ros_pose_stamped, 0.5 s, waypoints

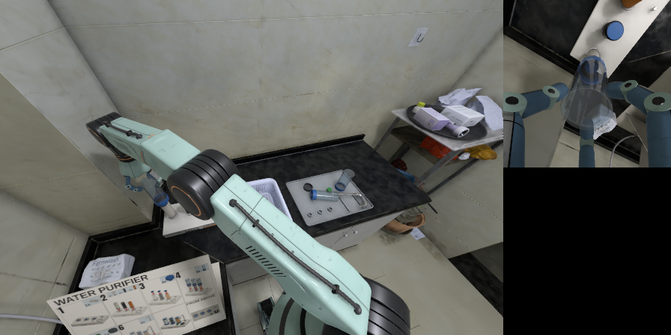R 528 463 312, 6 5 -100, -100 -2 -6, 50, tips 0 -33 146, 29 16 146, -28 16 146. Base. Head -16 48. Camera 46 189 827, 65 -18 -74, -27 -96 0
pose: {position: {x: 0.5279, y: 0.4628, z: 0.3118}, orientation: {x: -0.715, y: 0.698, z: -0.004, w: 0.040}}
gripper: {position: 0.0499}
thumb: {thumb_x: 0.0000, thumb_y: -0.0329, thumb_z: 0.1461}
index: {index_x: 0.0291, index_y: 0.0161, index_z: 0.1463}
middle: {middle_x: -0.0285, middle_y: 0.0159, middle_z: 0.1460}
base: {forward: 0.0000, left: 0.0000, turn_left: 0.000}
head: {pan: -0.274, tilt: 0.832}

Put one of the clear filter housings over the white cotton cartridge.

pose: {position: {x: 0.5312, y: 0.4630, z: 0.2401}, orientation: {x: -0.715, y: 0.698, z: -0.003, w: 0.041}}
gripper: {position: 0.0354}
thumb: {thumb_x: 0.0000, thumb_y: -0.0193, thumb_z: 0.1412}
index: {index_x: 0.0110, index_y: 0.0049, index_z: 0.1385}
middle: {middle_x: -0.0115, middle_y: 0.0069, middle_z: 0.1392}
base: {forward: 0.0000, left: -0.0001, turn_left: 0.000}
